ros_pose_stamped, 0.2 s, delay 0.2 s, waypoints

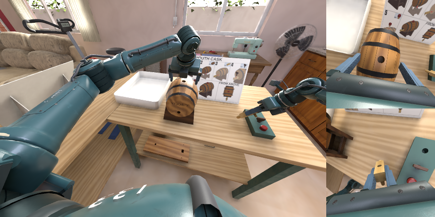R 606 -288 116, 26 42 -87, 55 -81 -22, 23. L 613 57 243, 49 1 -87, 2 -100 -1, 110. Base. Camera 111 23 485, 73 20 -65, 27 -96 0
right_pose: {position: {x: 0.6063, y: -0.2883, z: 0.1161}, orientation: {x: -0.932, y: -0.261, z: -0.187, w: 0.170}}
right_gripper: {position: 0.0232}
left_pose: {position: {x: 0.6127, y: 0.0571, z: 0.2429}, orientation: {x: -0.967, y: -0.008, z: -0.256, w: 0.005}}
left_gripper: {position: 0.1100}
base: {forward: 0.0000, left: 0.0000, turn_left: 0.000}

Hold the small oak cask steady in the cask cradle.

right_pose: {position: {x: 0.5847, y: -0.2383, z: 0.1062}, orientation: {x: -0.858, y: -0.245, z: -0.380, w: 0.242}}
right_gripper: {position: 0.0004}
left_pose: {position: {x: 0.6124, y: 0.0567, z: 0.2436}, orientation: {x: -0.967, y: -0.012, z: -0.256, w: 0.001}}
base: {forward: -0.0002, left: 0.0007, turn_left: 0.000}
